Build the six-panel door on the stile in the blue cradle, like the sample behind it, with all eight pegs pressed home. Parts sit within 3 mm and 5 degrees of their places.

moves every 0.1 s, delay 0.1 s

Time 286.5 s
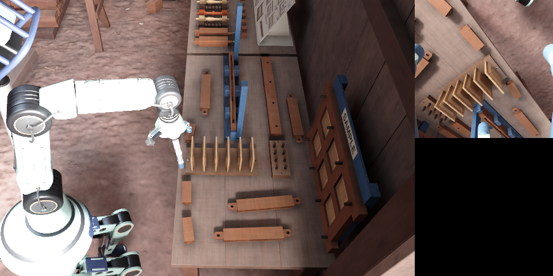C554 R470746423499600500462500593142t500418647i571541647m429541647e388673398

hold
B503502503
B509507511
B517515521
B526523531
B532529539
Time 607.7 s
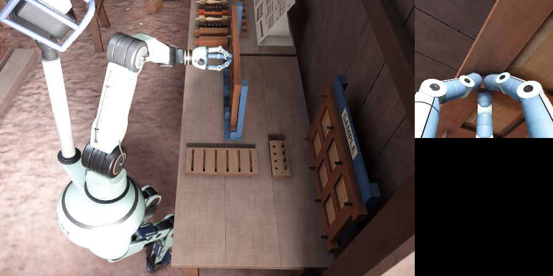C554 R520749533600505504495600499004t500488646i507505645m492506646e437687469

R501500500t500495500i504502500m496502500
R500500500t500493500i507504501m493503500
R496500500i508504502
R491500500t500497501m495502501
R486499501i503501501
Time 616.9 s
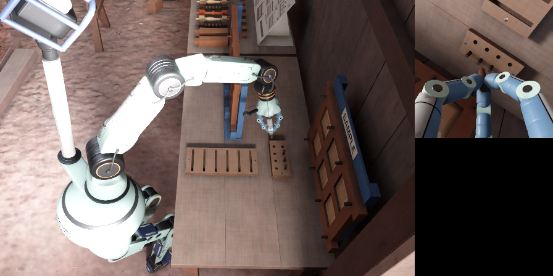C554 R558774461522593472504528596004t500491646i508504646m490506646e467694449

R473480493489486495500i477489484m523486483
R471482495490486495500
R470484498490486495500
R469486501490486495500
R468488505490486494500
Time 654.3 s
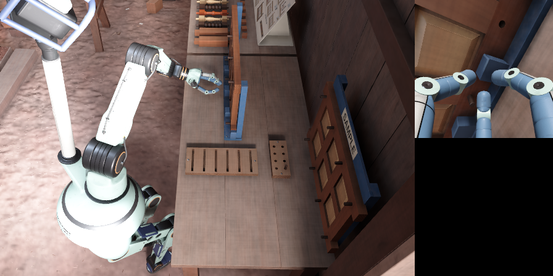C554 R509807550593533486468594513023t500481647i517510646m483510647e440721501

R502488458509513514500
R504488458509513513500
R505488457509513513500
R505490455508513513500
R506490453508512513500
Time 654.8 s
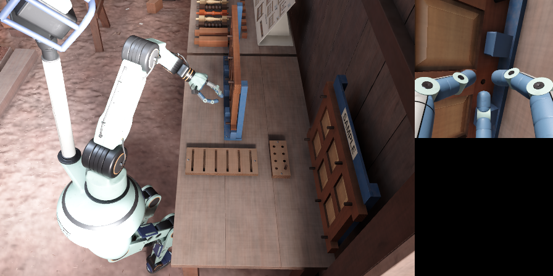C554 R510801526577558474453580537023t500481647i517510646m483510647e443702485

R506490450508512514500
R505490447508511514500
R504490445508511513500
R504491445508511512500
R506491445508511512500
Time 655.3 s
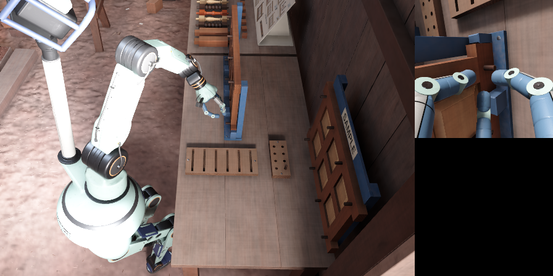C554 R513796498554579470446560559023t500481647i517510646m483510647e444687464

R509490446508512511500
R516489448509514509500
R523489452509515508500
R532490459508516506500
R540490466508516505500
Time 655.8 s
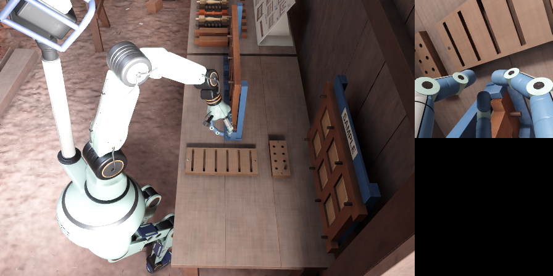C554 R519791470531592475453538580023t500481647i517510646m483510647e443680447

R546492473508516505500
R550494477508516505500
R552497481509515505500
R554500483511514505500
R554503483512513506500
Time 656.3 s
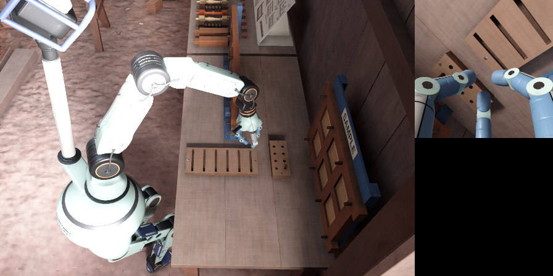C554 R544788456515598484477520595023t500481647i517510646m483510647e460687445

R554506483513512505500
R553511482514510505500
R550516482515508505500
R538523485513505503500
R523527490509503501500
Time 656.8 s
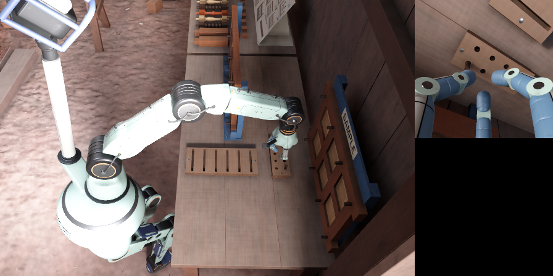C554 R572793447501600507497493600023t500481647i517510646m483510647e487711436

R511523495505501500500
R504518499
R500510500
hold
R500499500
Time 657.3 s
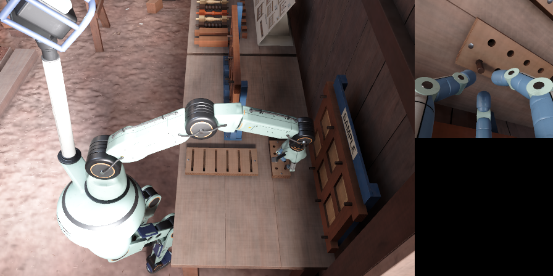C554 R578804445499599516499484599023t500481647i517510646m483510647e494722432

hold
R500501500500501500500
R499505499
R498509498500501500500
R499513498
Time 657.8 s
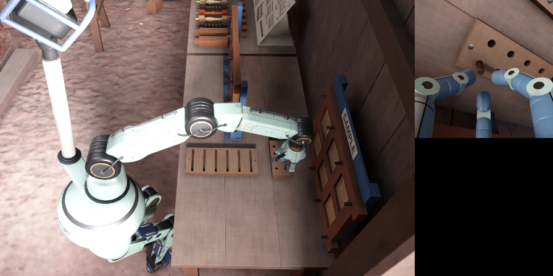C554 R578804445500599516500484599023t500481647i517510646m483510647e494722432

R500514500
R500512500
R500508500
R500504500
hold
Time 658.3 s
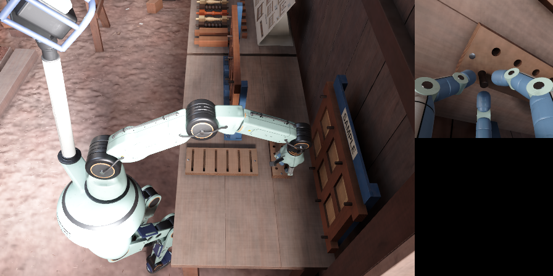C554 R578810444500599516501484599023t500481647i517510646m483510647e494724432

Rt500505500i497498501m505497500
hold
Rt500505500i496498500
Rt500505500i495497500m505497500
Rt500505500i495497500m505497500
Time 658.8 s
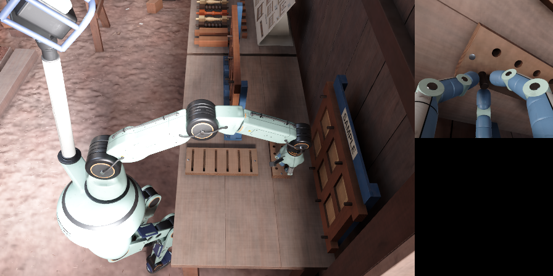C554 R578811444500599516501484599015t500485647i514508647m487507647e495724432

Rt500505500i495497500m505497500
Rt500506500i495497500m505497500
Rt500507496i491495494m509495494
Rt500513491i482490487m518490487
Rt500519487i475486480m524486480
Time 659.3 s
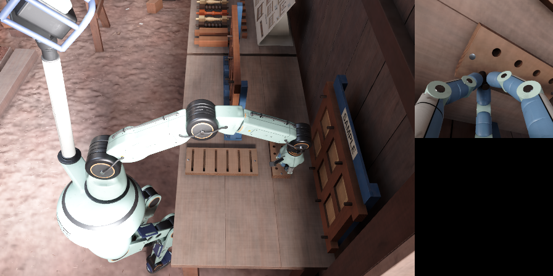C554 R578811444500599516501484599006t500490648i511506648m491505648e495724432

Ri476486482m523487482
Rt500517490
Rm523489484
hold
hold
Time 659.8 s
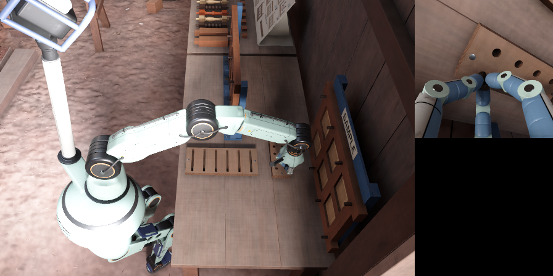C554 R578811444500599516501484599004t500491646i510505646m492504646e495724432

R500487500
R497474501499500499500
R487467507494497497500
R475467513490494494500
R465474516487491493500
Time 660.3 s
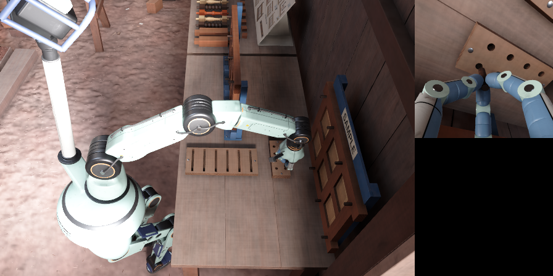C554 R576802445502599512499488599004t500491646i510505646m492504646e491717434

R459482515486490492500
R457489514487489492500
R455491514487488493500
R454494515488488494500
R453496516488487494500
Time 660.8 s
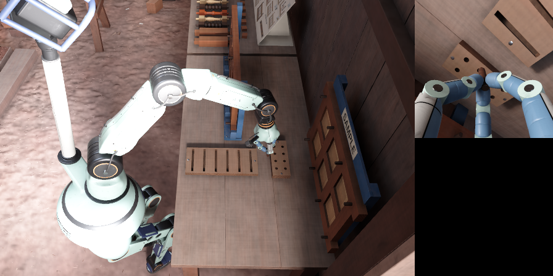C554 R555792452517598490480513597004t500491646i510505646m492504646e467692443

R454497517488487494500m523490484
R457498518489487494500
R461500522489487493500
R465501525489487493500
R469503530488487493500
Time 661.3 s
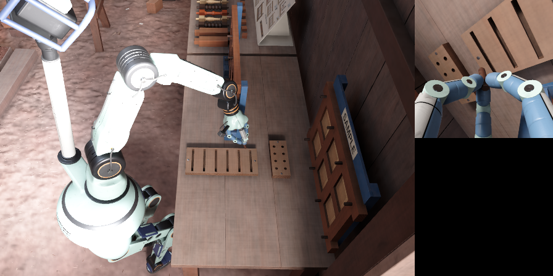C554 R531791462534591476461537584004t500491646i510505646m492504646e447681446

R473505534489488492500
R476506539489488492500
R477508542489488492500
R480509543489488491500
R482510542489488490500
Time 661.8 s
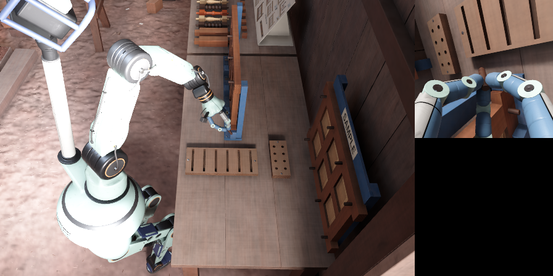C554 R517793481554578469450560563004t500491646i510505646m492504646e442682454

R485510541490488490500
R487510539490489490500
R489511537490489489500
R490511536490488488500
R492512534491488488500
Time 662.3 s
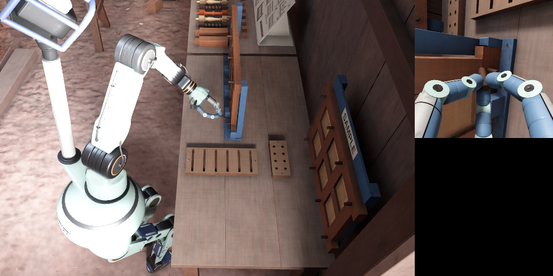C554 R509797502575559469453580538004t500491646i510505646m492504646e443691473

R493513533491489488500
R494514532491489488500m523491484
R495514532491488488500
R496516531492488488500
R498517530492488488500
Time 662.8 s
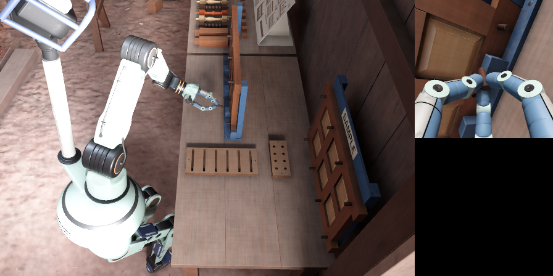C554 R506804521591535479467593514004t500491646i510505646m492504646e441707490

R505516525493489490500
R511513520495491492500
R515508511497495495500
R515503503
R510500499500499500500
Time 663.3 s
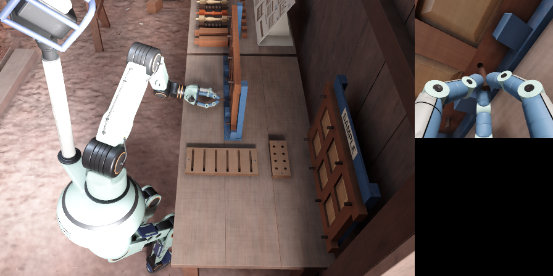C554 R509811534598518492482598499004t500491646i510505646m492504646e442721500

hold
hold
hold
R501501500501498500500
R502503500501495499500
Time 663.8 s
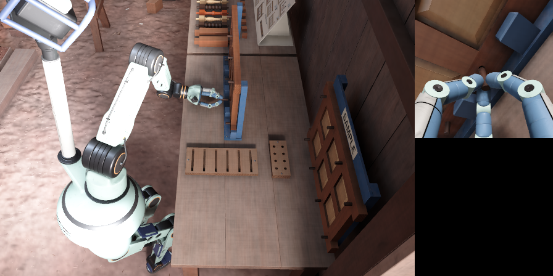C554 R512811533598518492482598499004t500491646i510505646m492504646e444722500

R503504499501495499500
R504502499
R504501500
R505500500
R505500500
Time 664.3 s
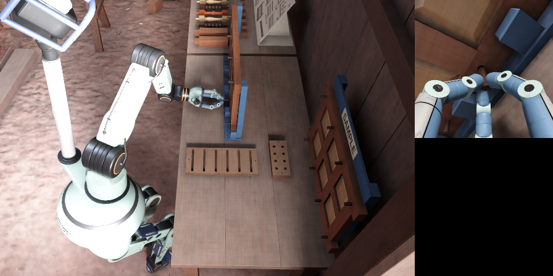C554 R513812533599517498483599499004t500491646i510505646m492504646e445722499

R505500500
R506500500
hold
R502500500
hold
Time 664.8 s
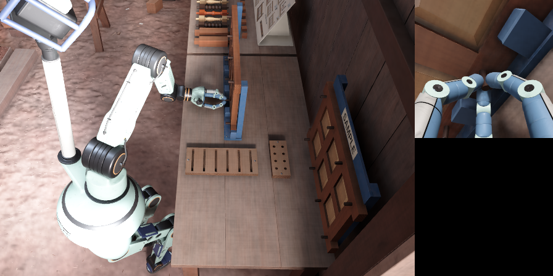C554 R516812533599517498483599499004t500491646i510505646m492504646e447722499

hold
R504500500t501516490i475487482m524492484
R508500500
R509500500
R509500500
